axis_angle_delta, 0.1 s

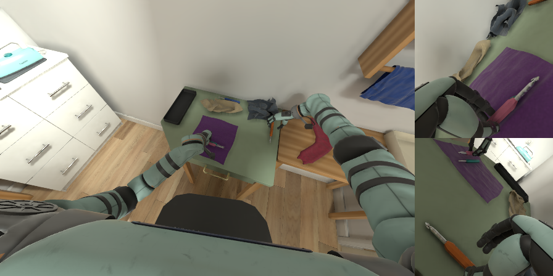R 580 -278 802, 0 0 -100, 20 98 0, 30, tips 13 18 105, 17 61 105, 4 60 105. L 449 60 796, 13 -3 -99, -97 22 -14, 7, tips 13 -27 105, 18 -47 106, 4 -48 106. Base. Camera 107 9 1398, 51 8 -85, 13 -99 -1

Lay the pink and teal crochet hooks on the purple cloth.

right position: 0.1 0.0 -0.1; rotation: 0.62 0.74 0.26 0.1; thumb: 0.0 0.0 0.0; index: 0.0 -0.1 0.0; middle: 0.0 0.0 0.0
left position: 2.5 -0.6 0.1; gripper: 0.0; thumb: 0.1 -0.8 -0.2; index: -0.1 0.6 -0.2; middle: 0.0 0.3 -0.1
base: 0.0 0.0 0.0
